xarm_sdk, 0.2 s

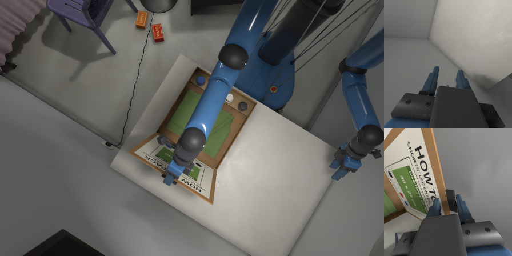R 846 -166 464, 66 0 -75, 75 -1 66, 39. L 514 380 348, 60 19 -78, -75 -22 -63, 44. Base. Camera 704 -166 1445, -4 -2 -100, -51 86 0
right.set_servo_cartesian([846.2, -165.8, 464.3, 138.7, -0.3, 89.5])
right.set_gripper_position(349)
left.set_servo_cartesian([513.5, 380.2, 347.9, -141.0, 0.6, -73.4])
left.set_gripper_position(395)
base.move(0.0, 0.0, 0.0)

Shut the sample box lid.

right.set_servo_cartesian([840.7, -165.7, 465.9, 138.7, -0.2, 89.4])
left.set_servo_cartesian([513.3, 380.4, 348.1, -141.0, 0.7, -73.5])
